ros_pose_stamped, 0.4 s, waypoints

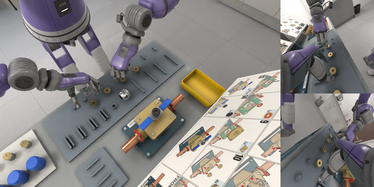R 310 -120 58, 40 2 -91, -4 100 0, 74, tips 15 -5 125, 20 99 126, 5 69 119, -10 40 66. L 308 38 57, 0 0 -100, -24 97 0, 32, tips 15 -14 125, 15 -79 126, 7 -43 74, -10 -40 66. Base. Camera 655 -160 605, -37 30 -88, 66 75 -2
right_pose: {position: {x: 0.3099, y: -0.1201, z: 0.0578}, orientation: {x: -0.020, y: 0.978, z: 0.006, w: 0.206}}
right_gripper: {position: 0.0735}
right_thumb: {thumb_x: 0.0146, thumb_y: -0.0047, thumb_z: 0.1249}
right_index: {index_x: 0.0197, index_y: 0.0990, index_z: 0.1259}
right_middle: {middle_x: 0.0051, middle_y: 0.0686, middle_z: 0.1186}
right_ring: {ring_x: -0.0098, ring_y: 0.0402, ring_z: 0.0661}
left_pose: {position: {x: 0.3079, y: 0.0378, z: 0.0569}, orientation: {x: -0.123, y: 0.992, z: 0.001, w: 0.002}}
left_gripper: {position: 0.0318}
left_thumb: {thumb_x: 0.0154, thumb_y: -0.0144, thumb_z: 0.1245}
left_index: {index_x: 0.0150, index_y: -0.0792, index_z: 0.1255}
left_middle: {middle_x: 0.0067, middle_y: -0.0432, middle_z: 0.0743}
left_ring: {ring_x: -0.0102, ring_y: -0.0405, ring_z: 0.0657}
base: {forward: 0.0000, left: 0.0000, turn_left: 0.000}

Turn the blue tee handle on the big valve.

right_pose: {position: {x: 0.3099, y: -0.1200, z: 0.0579}, orientation: {x: -0.024, y: 0.978, z: 0.007, w: 0.206}}
right_gripper: {position: 0.0960}
right_thumb: {thumb_x: 0.0148, thumb_y: -0.0119, thumb_z: 0.1231}
right_index: {index_x: 0.0237, index_y: 0.1060, index_z: 0.1239}
right_middle: {middle_x: 0.0063, middle_y: 0.1060, middle_z: 0.1253}
right_ring: {ring_x: -0.0098, ring_y: 0.0402, ring_z: 0.0662}
left_pose: {position: {x: 0.3078, y: 0.0378, z: 0.0568}, orientation: {x: -0.126, y: 0.992, z: 0.001, w: 0.004}}
left_gripper: {position: 0.0316}
left_index: {index_x: 0.0149, index_y: -0.0794, index_z: 0.1256}
left_middle: {middle_x: 0.0067, middle_y: -0.0432, middle_z: 0.0745}
left_ring: {ring_x: -0.0102, ring_y: -0.0405, ring_z: 0.0658}
base: {forward: -0.0003, left: 0.0002, turn_left: 0.000}
